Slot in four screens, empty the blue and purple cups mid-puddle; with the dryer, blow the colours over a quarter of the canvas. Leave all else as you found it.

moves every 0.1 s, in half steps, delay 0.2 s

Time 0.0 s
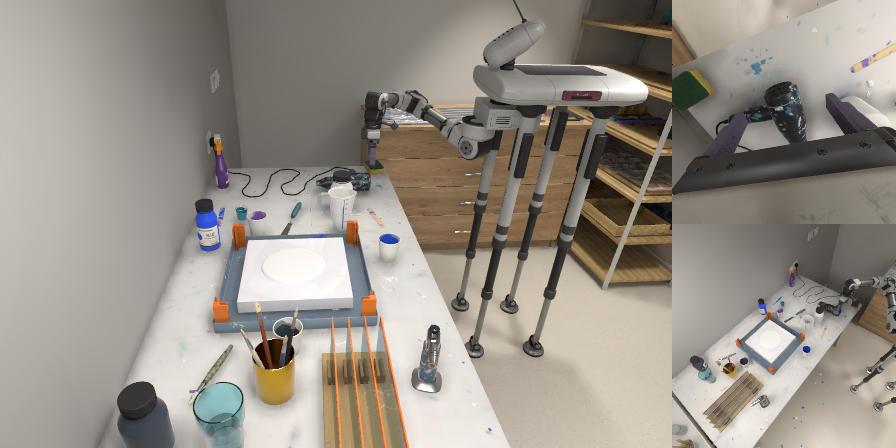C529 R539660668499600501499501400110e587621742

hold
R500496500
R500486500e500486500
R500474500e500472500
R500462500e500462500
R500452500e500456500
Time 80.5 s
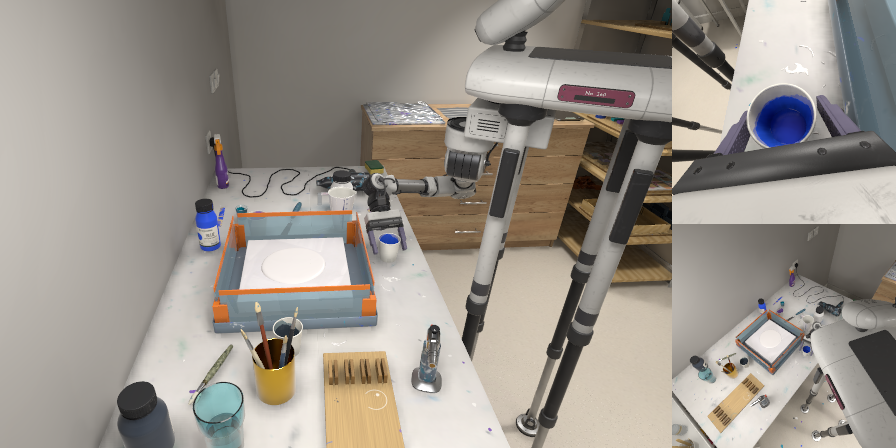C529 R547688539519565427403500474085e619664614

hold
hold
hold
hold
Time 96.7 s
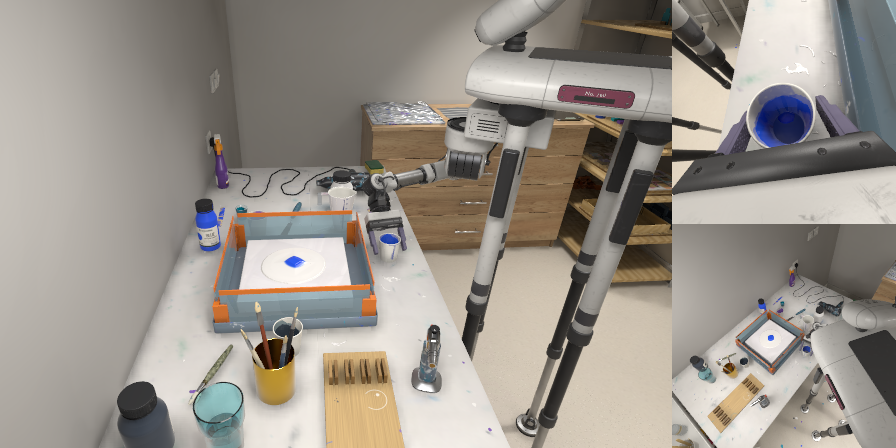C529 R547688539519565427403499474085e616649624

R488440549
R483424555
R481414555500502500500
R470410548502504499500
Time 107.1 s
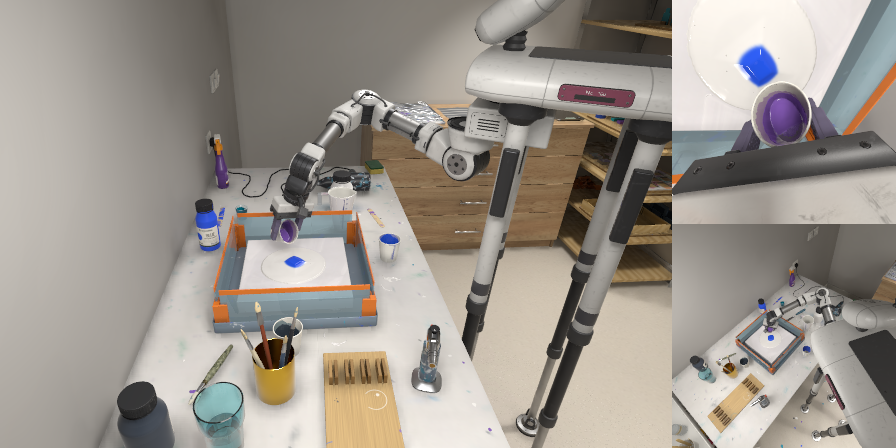C529 R465665522466594509419476446057e525586593

R502502499529500523500e476498455
R502498499528500524500e475518464
R503498497528500524500
R503494497530500524500
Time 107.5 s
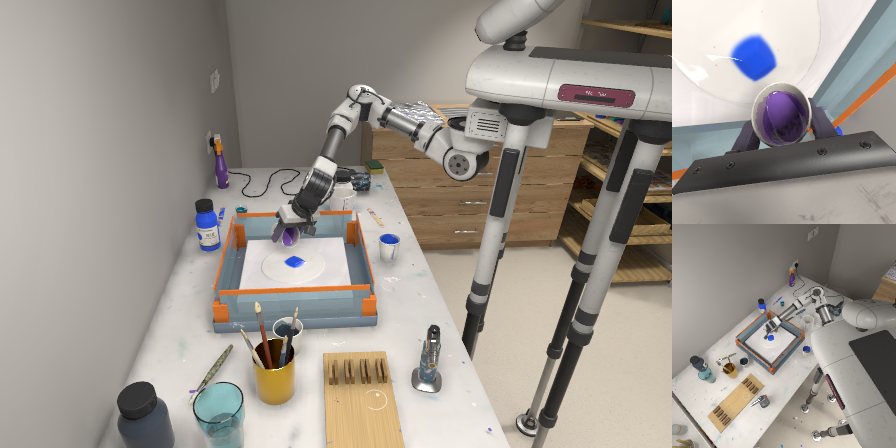C529 R465665522451582528424474441057e520585584

R503492495530500524500
R503492495528500524500
R505492496528500524500
R506492495528500524500
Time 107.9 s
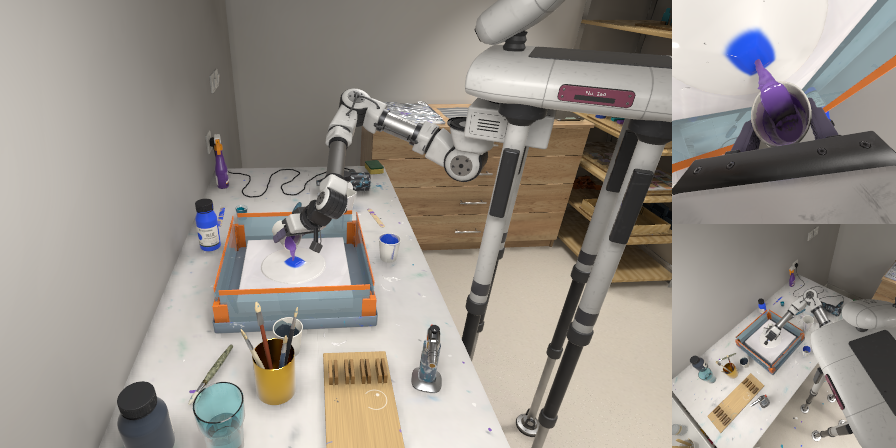C529 R466664520437564544428474435057e515584572

R506490492528500524500
R506490492526500522500e486502433
R505492493524500519500e490500438
R502492496517500514500e494504458
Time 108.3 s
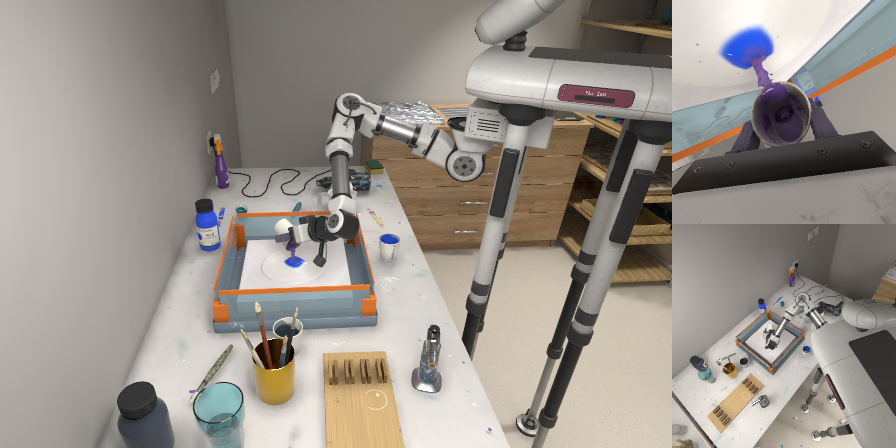C529 R467662519428542555433476430057e511585558

R502496499510502510500
R503498500505502503500
R502500499
hold
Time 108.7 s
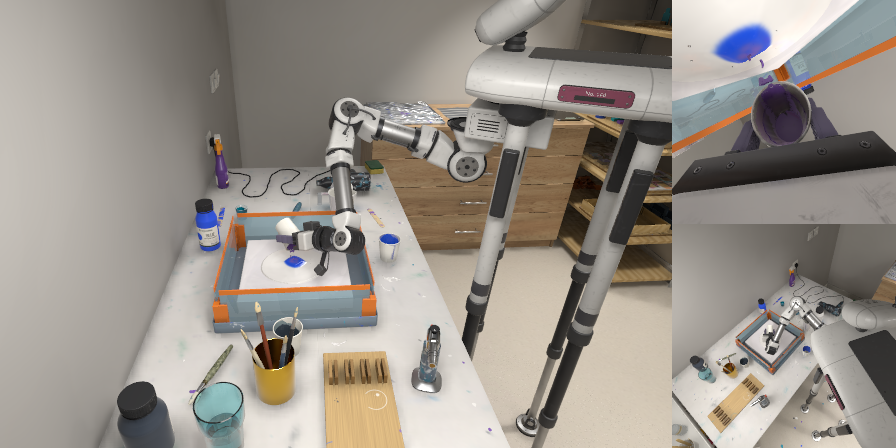C529 R468661518425528559435477428057e510586552

hold
hold
hold
hold
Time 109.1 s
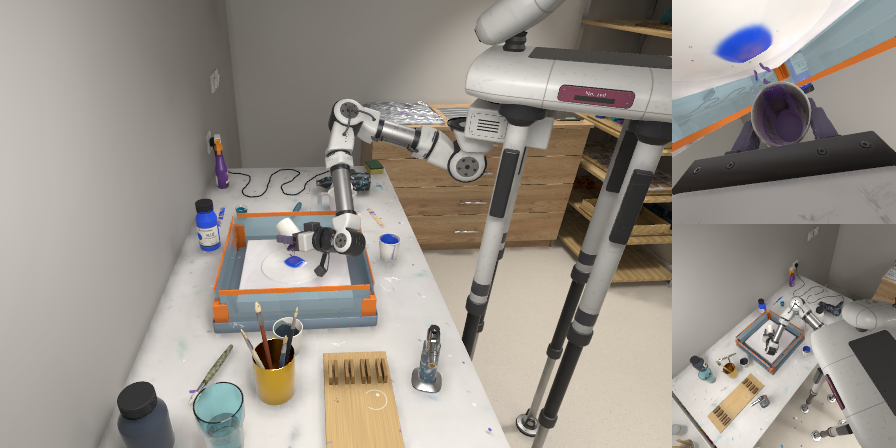C529 R468661518425528559435478428057e510586552

hold
hold
hold
hold
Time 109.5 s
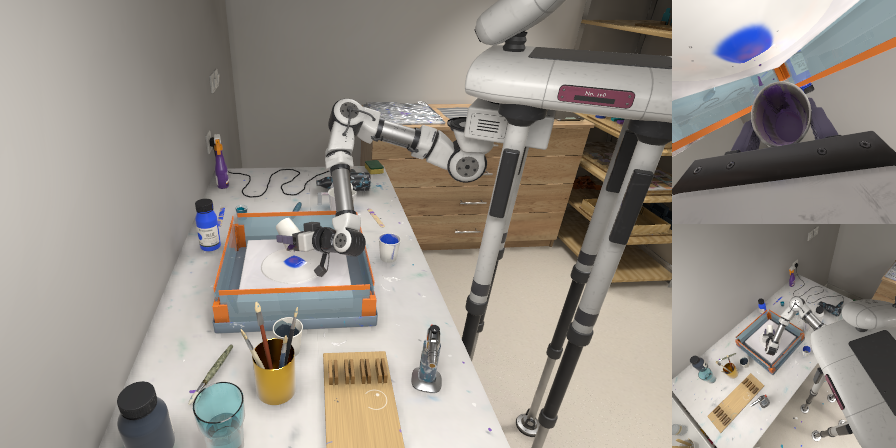C529 R468661518425528559435478428057e510586552

hold
hold
hold
hold
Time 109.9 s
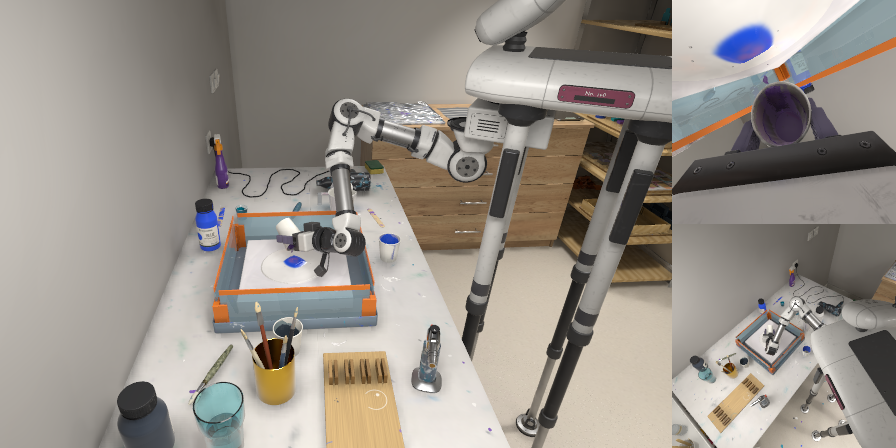C529 R468661518425528559435478428057e510586552

hold
hold
hold
hold
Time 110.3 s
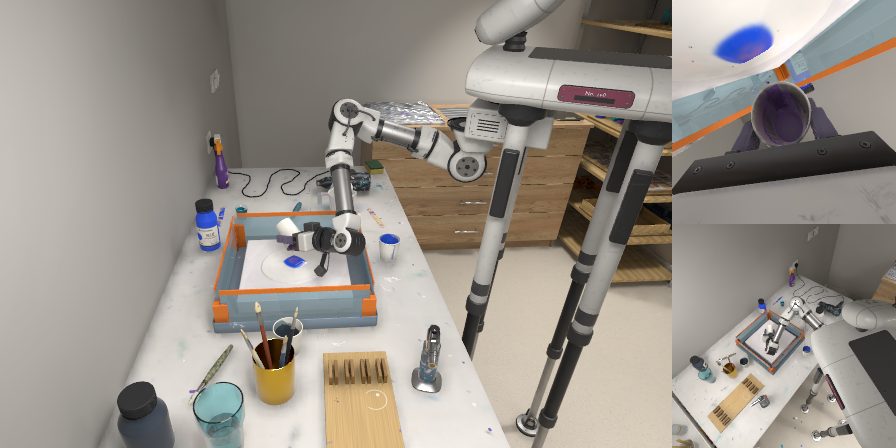C529 R468661518425528559435478428057e510586552

hold
hold
hold
hold
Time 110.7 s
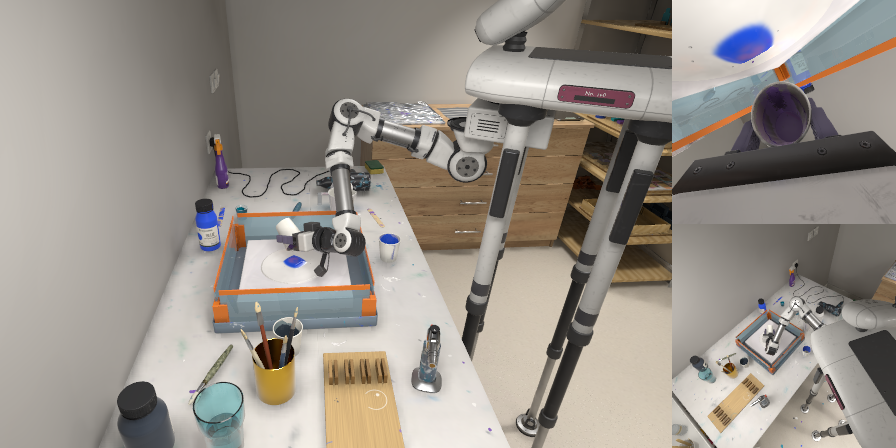C529 R468661518425528559435478428057e510586552

hold
hold
R498502501497500497500
R498502501493500495500
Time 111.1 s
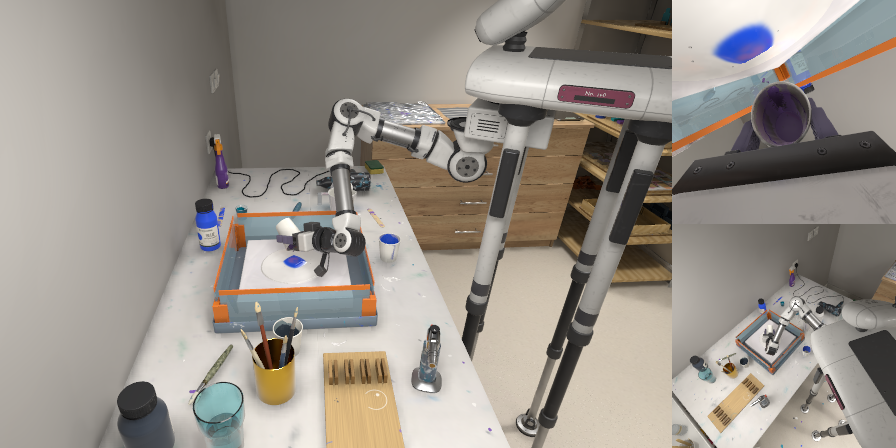C529 R468661518425528559435478428057e510586552

R498504504487500490500
R497506505482498484500
R495508507476500481500
R495510507474500478500
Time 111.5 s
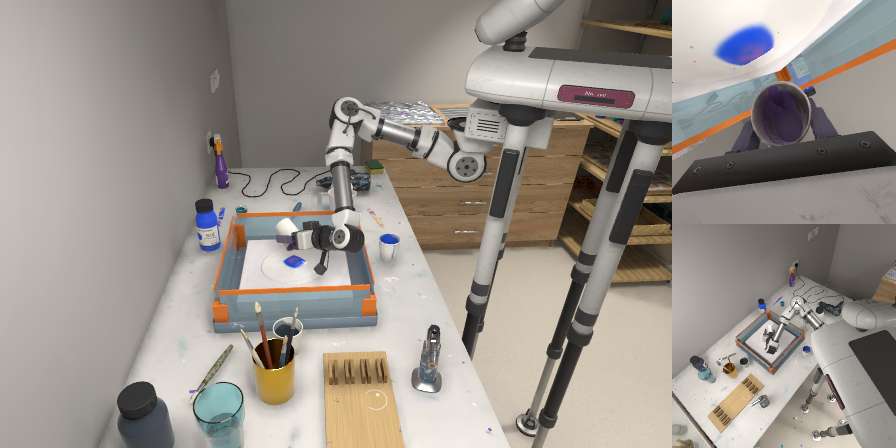C529 R467662519426537557433476429057e512584558

R494510505472500476500
R494510505471500475500e517512574
R495508504470500476500e516532583
R497508505470500476500e520528577
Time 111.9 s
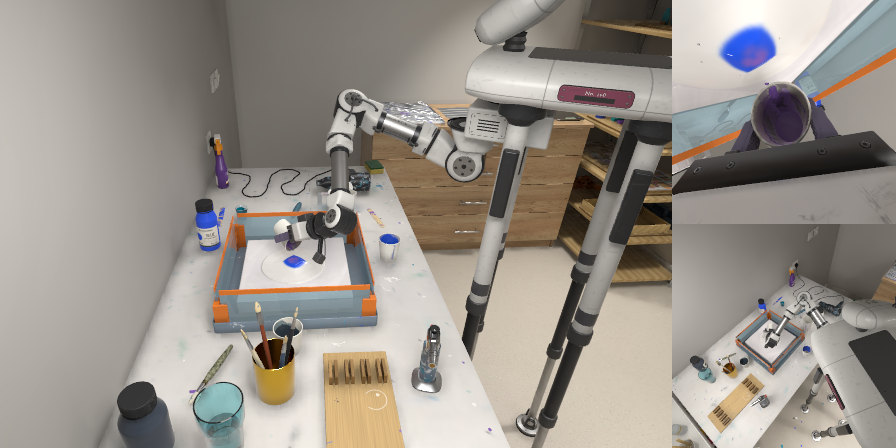C529 R466664520434559548429475434057e515583571

R495506504471500477500e521516560
R495504504472500476500
R497502503472500476500
R498500501472500476500
